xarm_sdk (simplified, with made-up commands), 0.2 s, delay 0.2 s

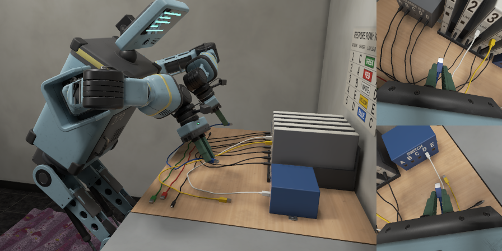R 507 -248 123, 54 -16 -83, -28 -96 0, 13. L 507 81 151, 54 20 -82, 33 -95 -1, 13. Base. Camera 684 -1249 509, -23 94 -27, 97 24 1
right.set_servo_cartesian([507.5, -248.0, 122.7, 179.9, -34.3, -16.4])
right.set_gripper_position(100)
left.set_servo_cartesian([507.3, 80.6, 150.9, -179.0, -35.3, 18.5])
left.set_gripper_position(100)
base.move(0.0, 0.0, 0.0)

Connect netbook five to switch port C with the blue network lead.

right.set_servo_cartesian([550.3, -244.8, 94.3, 180.4, -34.6, -6.5])
right.set_gripper_position(0)
left.set_servo_cartesian([551.1, -22.5, 144.9, -179.3, -35.4, 7.4])
left.set_gripper_position(0)
base.move(-0.1, 0.0, 0.0)
